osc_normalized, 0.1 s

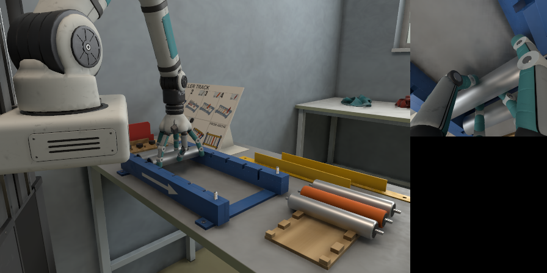R 316 373 57, 0 0 -100, -43 90 0, 50, tips 0 -13 145, 86 -28 146, 23 36 151, -23 36 151, -86 -28 146. Base. Camera 167 -577 378, 25 93 -26, 97 -26 -2

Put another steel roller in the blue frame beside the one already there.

[0.001, 0.001, -0.004, 0.000, 0.000, 0.000, 0.56, 0.000, 0.000, 0.000, 0.000, 0.000, 0.000, 0.000, 0.000, 0.000, 0.000, 0.000, 0.000, 0.000, 0.000, 0.000, 0.000, 0.000, 0.000]
